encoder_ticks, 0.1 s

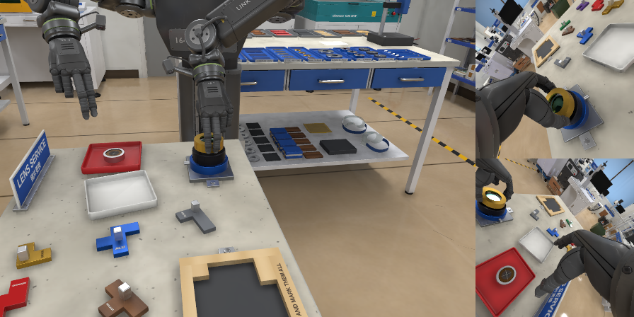R joints 119 52 -122 107 -92 42 -152, 553 -181 144, 0 1 -100, 87 50 0, 81, tips 12 -10 103, 20 88 105, 5 90 106, -8 34 56, -18 33 50. L joints 114 15 -128 106 67 -65 114, 534 48 68, -1 1 -100, -96 -27 0, 52, tips 13 -7 105, 19 -71 106, 5 -72 106, -9 -36 47, -18 -35 43. Torso joints 655. Base. Camera 1191 106 381, -88 0 -47, -1 100 3
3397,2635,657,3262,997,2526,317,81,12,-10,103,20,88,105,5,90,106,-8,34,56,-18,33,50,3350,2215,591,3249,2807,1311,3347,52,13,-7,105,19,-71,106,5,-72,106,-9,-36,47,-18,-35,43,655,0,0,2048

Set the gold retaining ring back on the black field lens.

3397,2635,657,3262,998,2526,316,81,12,-10,104,20,89,104,5,90,106,-8,34,56,-18,33,49,3332,2342,598,3292,2711,1531,3006,37,14,-32,101,19,-59,105,5,-60,104,-9,-37,47,-18,-34,43,655,0,0,2048
